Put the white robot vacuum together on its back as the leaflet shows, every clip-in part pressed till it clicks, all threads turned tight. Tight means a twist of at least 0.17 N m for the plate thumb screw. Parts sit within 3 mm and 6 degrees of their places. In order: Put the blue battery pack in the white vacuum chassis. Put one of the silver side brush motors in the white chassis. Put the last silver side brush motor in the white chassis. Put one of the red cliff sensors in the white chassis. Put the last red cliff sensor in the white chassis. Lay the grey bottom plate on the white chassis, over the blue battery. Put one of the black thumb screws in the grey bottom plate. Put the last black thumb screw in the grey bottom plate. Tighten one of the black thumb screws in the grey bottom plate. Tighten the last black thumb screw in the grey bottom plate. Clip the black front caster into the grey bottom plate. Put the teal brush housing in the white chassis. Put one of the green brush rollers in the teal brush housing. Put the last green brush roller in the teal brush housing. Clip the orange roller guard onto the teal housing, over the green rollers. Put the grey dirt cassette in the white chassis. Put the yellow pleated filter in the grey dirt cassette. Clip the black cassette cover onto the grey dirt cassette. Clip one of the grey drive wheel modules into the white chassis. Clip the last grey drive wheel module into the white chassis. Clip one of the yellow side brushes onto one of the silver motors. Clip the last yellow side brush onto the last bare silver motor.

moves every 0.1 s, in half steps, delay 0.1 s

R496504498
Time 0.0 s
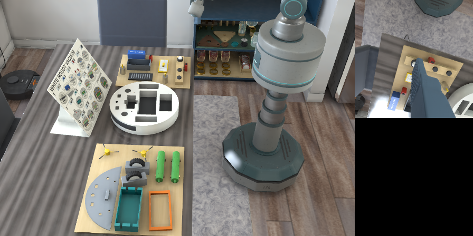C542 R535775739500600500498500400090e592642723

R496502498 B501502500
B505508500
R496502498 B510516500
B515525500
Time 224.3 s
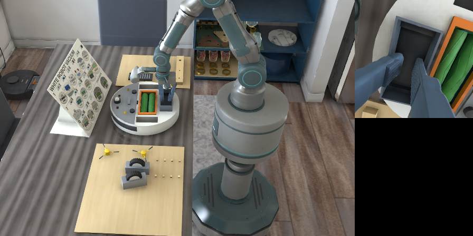C542 R492819627502600500400502499019e535675621

R497540501
R497532501
R496522500
R496512498
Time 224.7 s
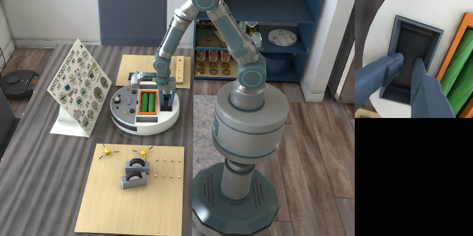C542 R492826627502600500400502498019e529679622

hold
hold
hold
R500502500500500500490
hold
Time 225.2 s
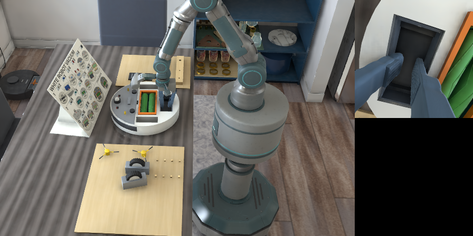C542 R492828627502600500400502499019e528680622

hold
R498502499
hold
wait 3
R497486501
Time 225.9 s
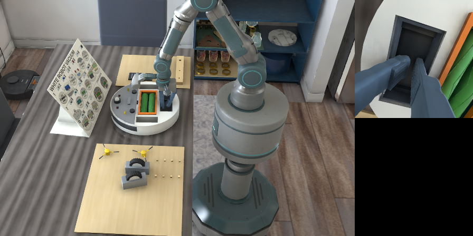C542 R492827627502600500400502499009e528679622

R497466501
R497444501
R497434505500496500530
R495440531500484500500
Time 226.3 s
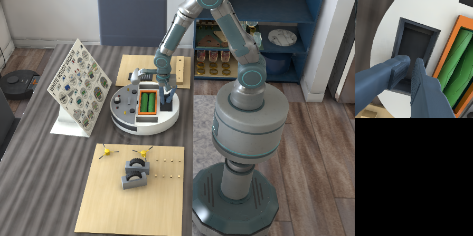C542 R492817627502600500400502498009e537674621

R493458563499470502500
R491482600498454504500
R490496623497444505500
R490508636497438505500
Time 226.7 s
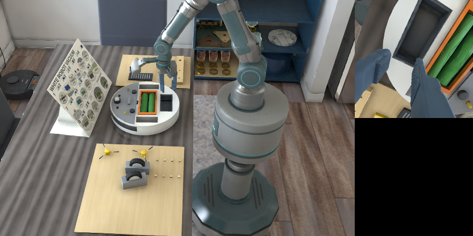C542 R492811641500600499403499475039e541672626

R490516636498436508500
R490520636498434508500
R490520636497434505500
R489520638496434505500
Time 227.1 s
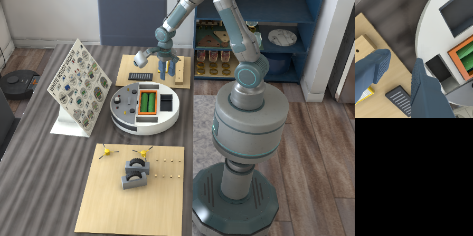C542 R490814672495600494428493431039e539677645

R490520636496436505500
R492520637496436505500
R492522633497436503500
R491530628495438502500
